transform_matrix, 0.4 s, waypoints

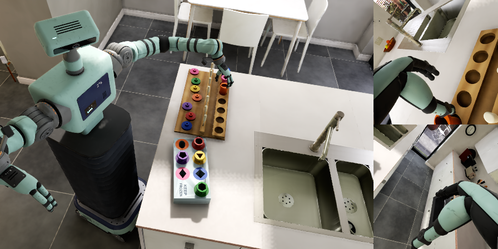R 313 -464 503, 0 0 -100, 100 0 0, 81, tips 13 -10 103, 18 89 104, 3 90 105. L 459 535 166, 0 -1 -100, -99 16 0, 60, tips 12 -3 105, 20 -75 105, 5 -75 105. Base. Camera 728 -578 1160, -24 59 -77, 89 46 8
right matrix: -0.001 1.000 0.004 0.313 1.000 0.001 0.003 -0.464 0.003 0.004 -1.000 0.503; gripper: 0.081; thumb: 0.013 -0.010 0.103; index: 0.018 0.089 0.104; middle: 0.003 0.090 0.105
left matrix: -0.165 -0.986 0.004 0.459 -0.986 0.165 -0.005 0.535 0.004 -0.005 -1.000 0.166; gripper: 0.060; thumb: 0.012 -0.003 0.105; index: 0.020 -0.075 0.105; middle: 0.005 -0.075 0.105
base: 0.000 0.000 0.000

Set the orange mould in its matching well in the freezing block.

left matrix: -0.109 -0.994 0.003 0.458 -0.994 0.109 0.000 0.607 -0.001 -0.003 -1.000 0.140; gripper: 0.061; thumb: 0.013 -0.002 0.105; index: 0.020 -0.076 0.105
